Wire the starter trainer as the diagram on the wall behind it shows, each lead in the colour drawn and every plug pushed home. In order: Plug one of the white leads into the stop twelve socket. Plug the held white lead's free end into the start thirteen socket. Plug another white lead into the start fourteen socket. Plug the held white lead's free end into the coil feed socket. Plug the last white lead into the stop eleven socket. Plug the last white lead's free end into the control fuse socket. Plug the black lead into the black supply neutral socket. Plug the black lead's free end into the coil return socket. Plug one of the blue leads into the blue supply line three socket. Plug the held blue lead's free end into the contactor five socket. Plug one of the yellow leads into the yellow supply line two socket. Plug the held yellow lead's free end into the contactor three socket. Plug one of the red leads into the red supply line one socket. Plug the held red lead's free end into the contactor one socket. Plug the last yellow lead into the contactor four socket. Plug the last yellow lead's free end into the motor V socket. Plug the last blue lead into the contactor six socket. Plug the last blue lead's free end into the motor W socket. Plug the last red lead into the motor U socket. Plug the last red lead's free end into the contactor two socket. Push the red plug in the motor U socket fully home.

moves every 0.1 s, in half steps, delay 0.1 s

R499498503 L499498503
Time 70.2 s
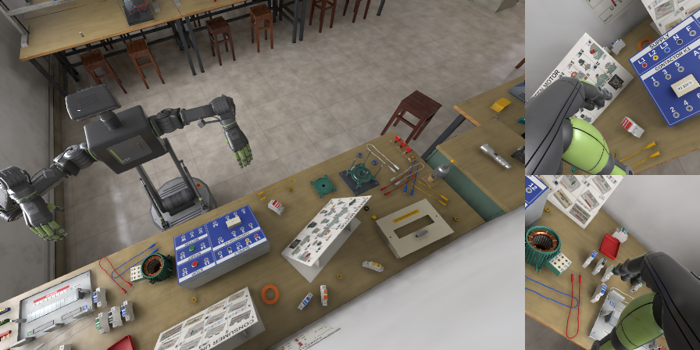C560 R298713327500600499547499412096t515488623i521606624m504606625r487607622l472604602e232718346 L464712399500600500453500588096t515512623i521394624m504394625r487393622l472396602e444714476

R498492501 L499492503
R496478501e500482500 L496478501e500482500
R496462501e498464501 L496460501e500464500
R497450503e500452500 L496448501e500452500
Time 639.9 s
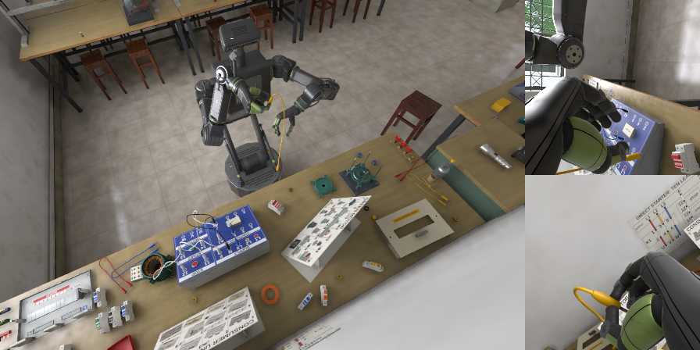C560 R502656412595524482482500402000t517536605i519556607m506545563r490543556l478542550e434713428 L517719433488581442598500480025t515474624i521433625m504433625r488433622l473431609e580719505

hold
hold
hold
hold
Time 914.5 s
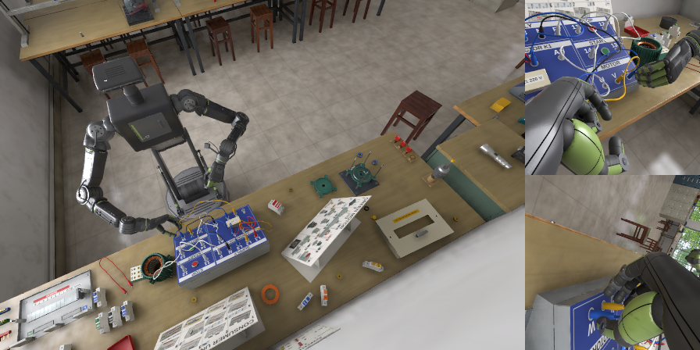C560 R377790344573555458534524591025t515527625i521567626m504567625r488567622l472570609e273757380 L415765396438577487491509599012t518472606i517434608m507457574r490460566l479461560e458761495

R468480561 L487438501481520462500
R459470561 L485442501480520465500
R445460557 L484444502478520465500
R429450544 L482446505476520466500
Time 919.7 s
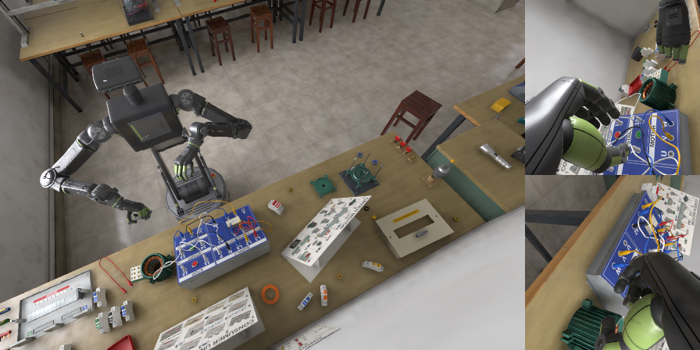C560 R338776346508575435596512525019t516522607i517569607m506543574r490540566l479539560e241741392 L403733385505582443569538562030t515476625i521431626m504430626r487430622l472429609e463747466

R470494471526548501500t500501499i500498499r500500501 L490478485487532483500t501488497i500505498m500504499
R468496472527548498500t501507498i501492497m500500498r500500498l500501498 L490480485492532484500t501496499i500503499m500501499
R465494470528548496500t500502500i500498499m500501500r500500499l501500500 L490480485494534485500t501490498i500507499m500503499
R463494469529548493500t501506499i501495499m500501498r500500498l501500498 L490480485496534484500t501486496i500509498m500505499
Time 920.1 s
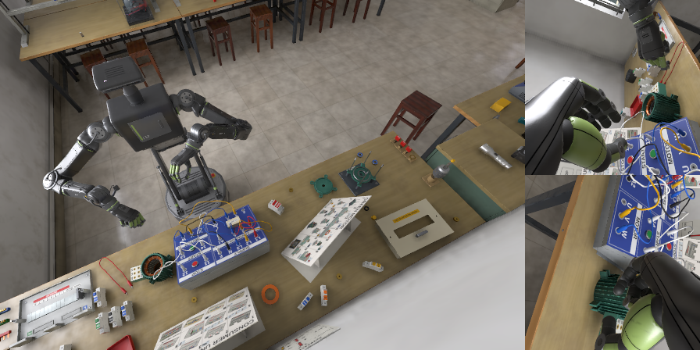C560 R330775340487587453599510491012t517526605i518565606m506543573r490540565l478539559e243742389 L401728381501577437586532540019t516468623i521435624m504433625r487433622l472430609e463743462

R462494467528546489500t500498502i499505502m500501501r500500501l500500501 L492480486496534484500t500501501i500498501m500500501
R462494467524546484500t500498501m500500501l500500501 L492482486498534484500t499510503i500494502
R458496469523546483500t500497501 L492482486499532481500
R456496468521546481500 L492482486501532480500
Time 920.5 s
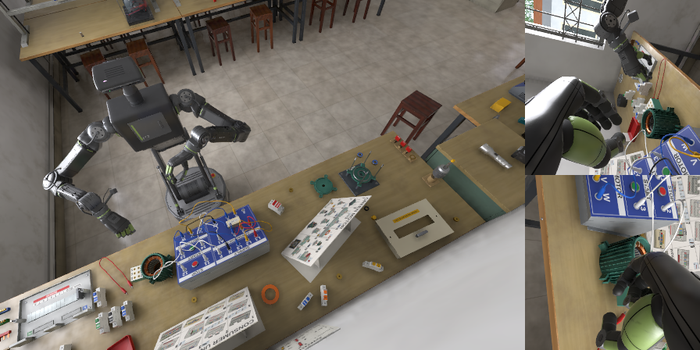C560 R323775335482595474592507463014t517526606i517567607m506544574r490540565l479539559e243741389 L399725377494577436595523519016t516466623i521436625m504434625r487433622l472431609e461740456

R458494467518548480500 L492482486501532480500t500503500
R458496469516548479500 L492482486503532480500
R456496469513548478500 L492482486503532480500
R460496473512546481500 L493482488504528481500
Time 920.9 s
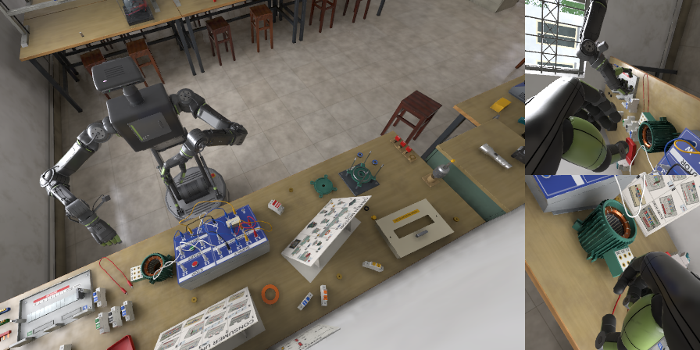C560 R313775327493600495571501430016t517525606i517569608m506543574r490540566l479539560e239738392 L397721373490579440599507492025t515473624i521433626m504434625r487433622l472431609e456730443

R475496484507530489500 L496488495502518489500
hold
hold
hold
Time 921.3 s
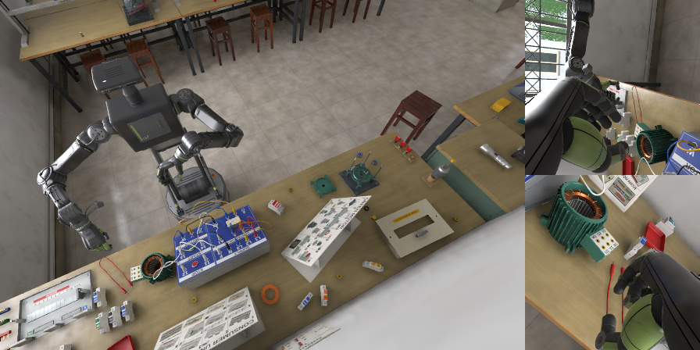C560 R308775324500600500558500418016t517525606i517569608m506543574r490540566l479539560e238738393 L396720372489581442598500481025t515473624i521433626m504434625r487433622l472431609e454727440

hold
hold
R501498502499500498500 L501500502
R503498501 L503500501
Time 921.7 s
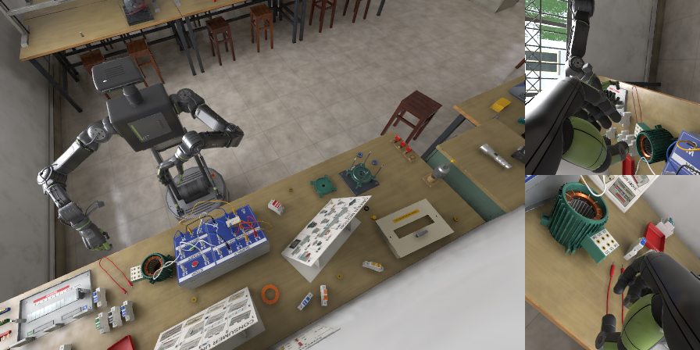C560 R308775324500600500558500418016t517525606i517569608m506543574r490540566l479539560e238738394 L396720372489581442598500481025t515473624i521433626m504434625r487433622l472431609e454728440

R503496503500500500500
hold
hold
hold
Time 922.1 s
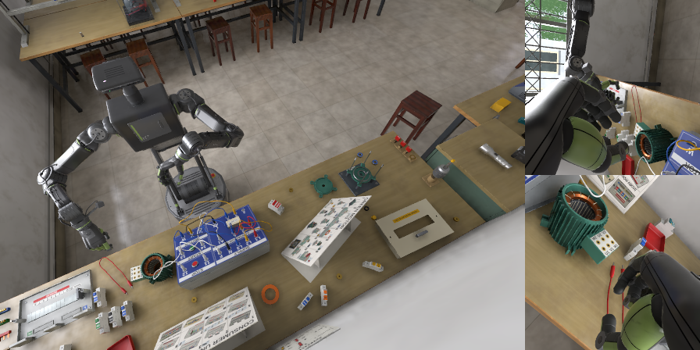C560 R309775324500600500558500418016t517525606i517569608m506543574r490540566l479539560e238738393 L396720372489581442598500481025t515473624i521433626m504434625r487433622l472431609e454728440

B500496500
B499486499
B498473498
B497461498
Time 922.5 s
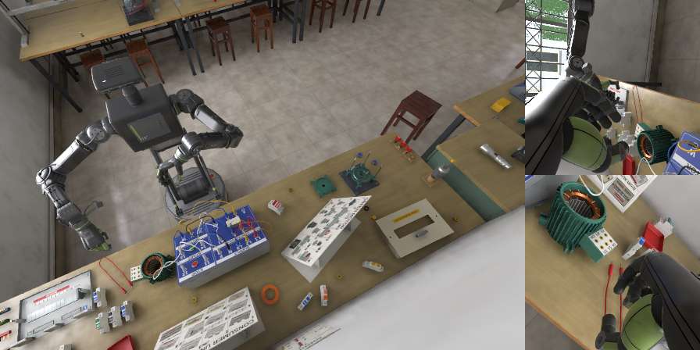C560 R305774323500600500558500418016t517525606i517569608m506543574r490540566l479539560e232738392 L392720370488581442598501481025t515473624i521433626m504434625r487433622l472431609e449728437

B497453497
B496452497
B497457497
B498467498
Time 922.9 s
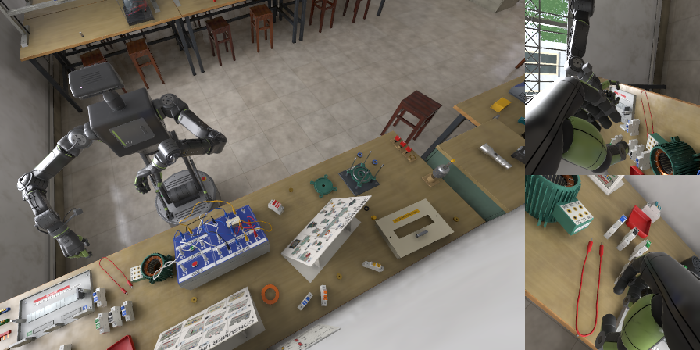C560 R282775315501600500557500418016t517525606i517569608m506543574r490540566l479539560e213738385 L370720362489581443598500480025t515473624i521433626m504434625r487433622l472431609e430728429

B499481499
hold
R508494505
hold
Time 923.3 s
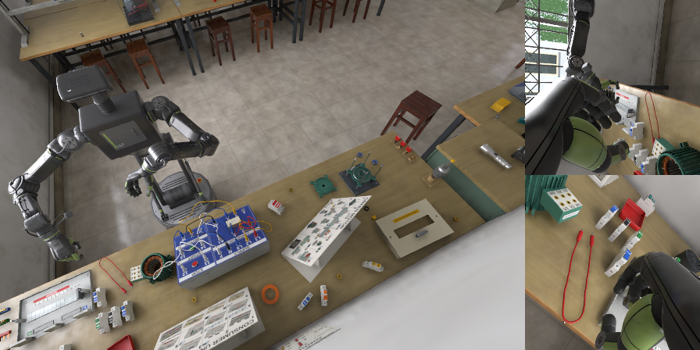C560 R279775314500600500557500418016t517525606i517569608m506543574r490540566l479539560e209738383 L367720360488581442598500480025t515473624i521433626m504434625r487433622l472431609e426728428

hold
hold
hold
hold
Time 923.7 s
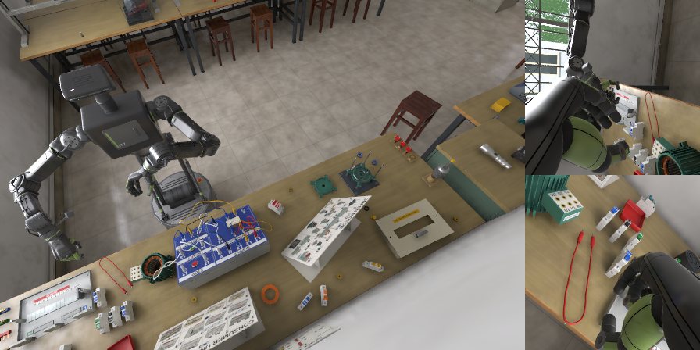C560 R278775313500600500557500418016t517525606i517569608m506543574r490540566l479539560e209738384 L366720360488581443598500480025t515473624i521433626m504434625r487433622l472431609e426728427

hold
hold
hold
R500540504
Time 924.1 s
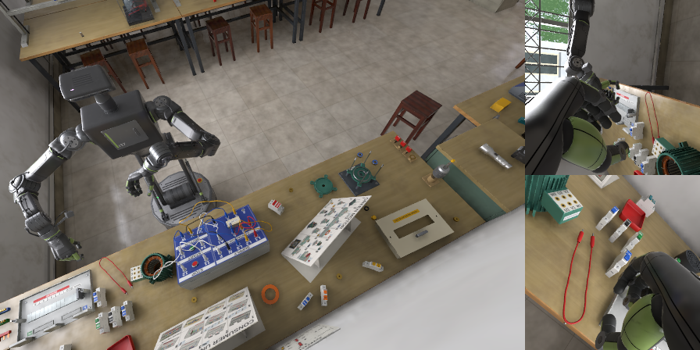C560 R279775314500600500557500418016t517525606i517569608m506543574r490540566l479539560e209738384 L367720360488581442598500480025t515473624i521433626m504434625r487433622l472431609e426728427

R500584504
R502602506
R504600505
R502600506
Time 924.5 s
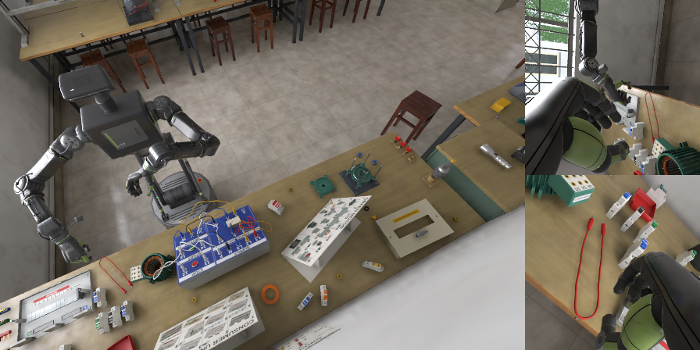C560 R279795314500600500557500418016t517525606i517569608m506543574r490540566l479539560e210744386 L366720360488581442598500480025t515473624i521433626m504434625r487433622l472431609e426728427

R503592507
R502556506
R501518504
hold
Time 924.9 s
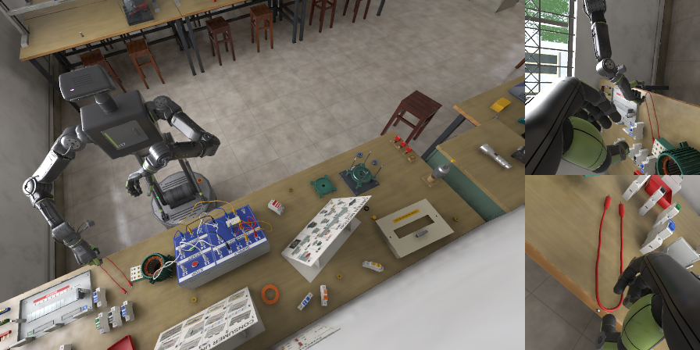C560 R279808315500600500557500418016t517525606i517569608m506543574r490540566l479539560e212750388 L367720360488581442598500480025t515473624i521433626m504434625r487433622l472431609e426728427

hold
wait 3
R500494500
hold
hold
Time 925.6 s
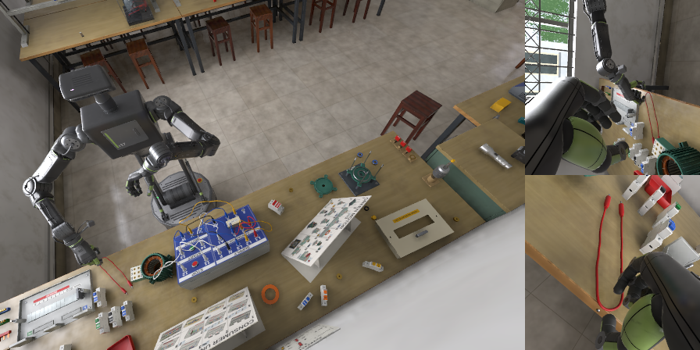C560 R279808315500600500557500418016t517525606i517569608m506543574r490540566l479539560e212750388 L367720360488581442598500480025t515473624i521433626m504434625r487433622l472431609e426728427

hold
R501506504
R501514504
R501518502
R501516502
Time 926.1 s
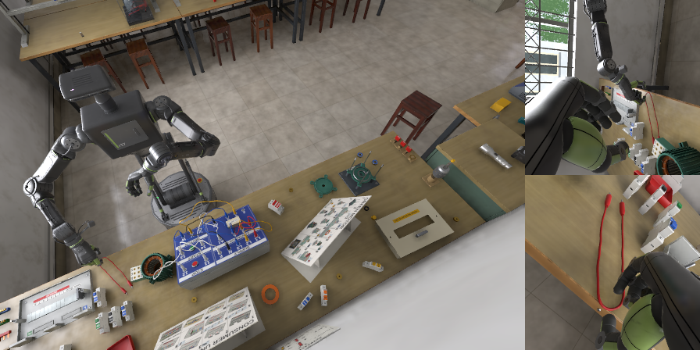C560 R279810315500600500557500418016t517525606i517569608m506543574r490540566l479539560e212751388 L367720360488581442598500480025t515473624i521433626m504434625r487433622l472431609e426728427

R501510502
hold
hold
hold
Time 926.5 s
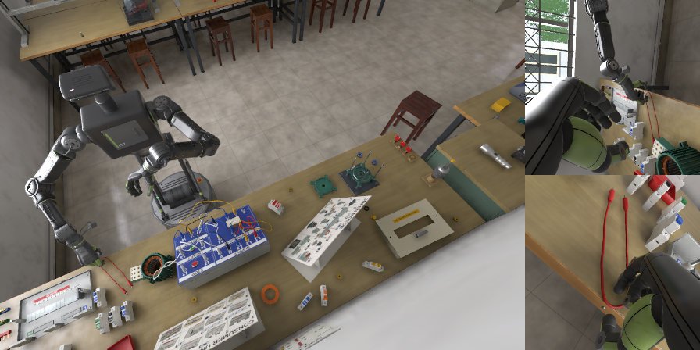C560 R279812315500600500557500418016t517525606i517569608m506543574r490540566l479539560e213752388 L367720360488581442598500480025t515473624i521433626m504434625r487433622l472431609e426728427

R501500502
R501504502
hold
hold
hold
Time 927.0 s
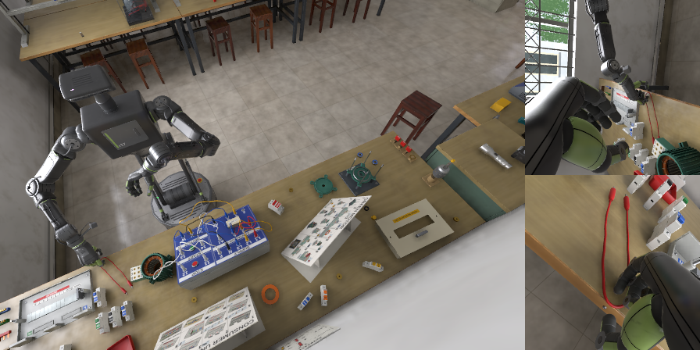C560 R279813315500600500557500418016t517525606i517569608m506543574r490540566l479539560e213752388 L367720360488581442598500480025t515473624i521433626m504434625r487433622l472431609e426728427

R501500502
R501504502
hold
hold
R495500515500504500500
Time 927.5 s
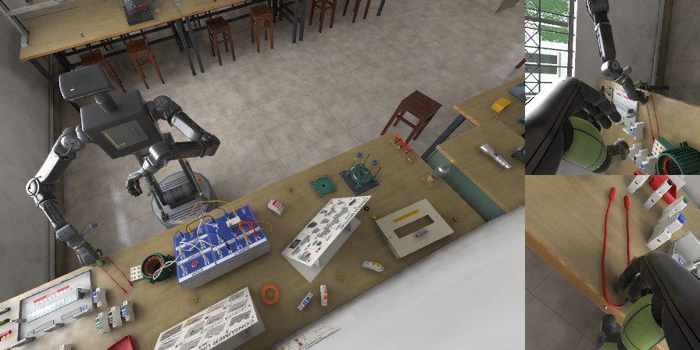C560 R279813315500600500557500418016t517525606i517569607m506543574r490540566l479539560e213752388 L367720360488581442598500480025t515473624i521433626m504434625r487433622l472431609e426728427

R489498528500508500500
R486498535501510502500
R488500537501508502500
R495502538500508500500i500499501
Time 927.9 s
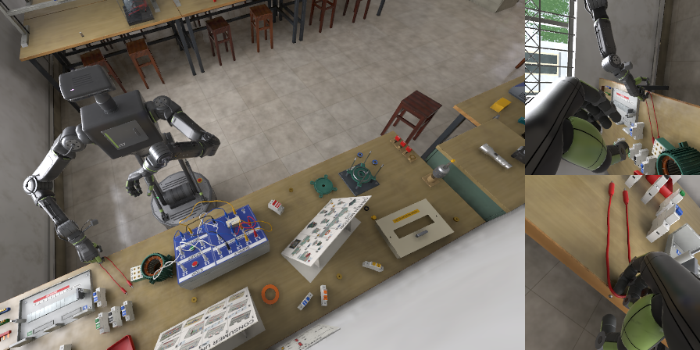C560 R276813321500600500552500414016t517525606i517569608m506543574r490540566l479539560e209750392 L367720360488581442598500480025t515473624i521433626m504434625r487433622l472431609e426728427

R503502542500510500500
R510502543500510500500i500499500
R514502542500508500500
R524502542502506499500i500500499
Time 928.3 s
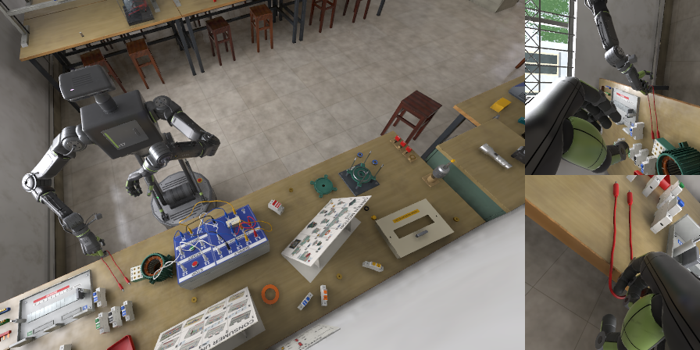C560 R278814329500600499546499411016t517525606i517568608m506543574r490540566l479539560e206751396 L367720360488581442598500480025t515473624i521433626m504434625r487433622l472431609e426728427

R535502540503506501500
R543502539
R545502539500502500500
R546500538500502500500
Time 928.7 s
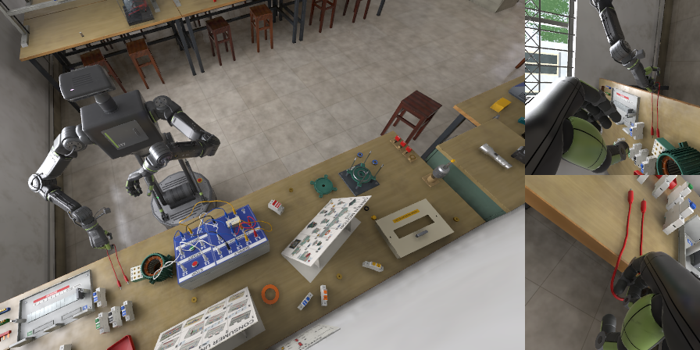C560 R286815337500600500543500410016t517525606i517569607m506543574r490540566l479539560e210757398 L367720360488581443598500480025t515473624i521433626m504434625r487433622l472431609e426728427

R548500537
R551500534
R554500531
R556498528500498500500
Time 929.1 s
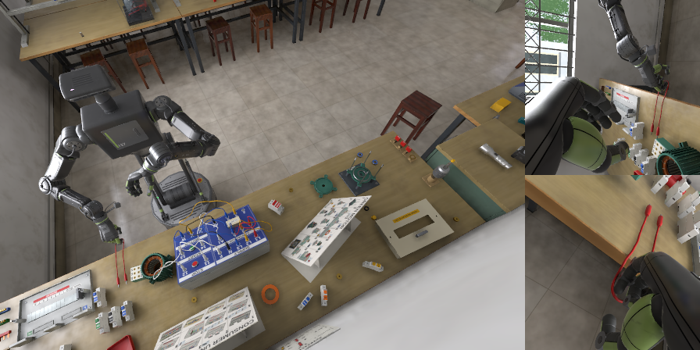C560 R296816344500600500542500409016t517525606i517569607m506543574r490540566l479539560e216765399 L367720360488581442598500480025t515473624i521433626m504434625r487433622l472431609e426728427

R557498527
R557498527498498501500
R556498528498496501500e544528492
R556498528
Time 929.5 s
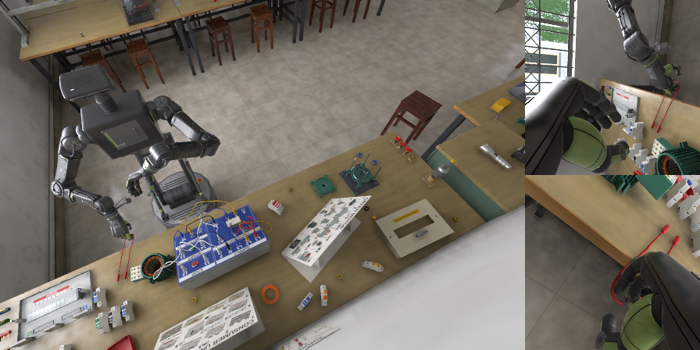C560 R309816350500600500544500410016t517525606i517569607m506543574r490540566l479539560e226773398 L367720360488581442598500480025t515473624i521433626m504434625r487433622l472431609e426728427

R552498525500498500500
R534498515
R511498507
hold
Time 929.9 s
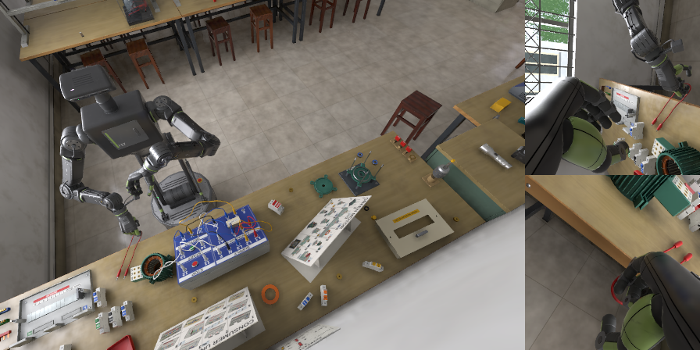C560 R316815353500600500544500410016t517525606i517569607m506543574r490540566l479539560e232776398 L367720360488581442598500480025t515473624i521433626m504434625r487433622l472431609e426728427

hold
hold
hold
R501500502
hold
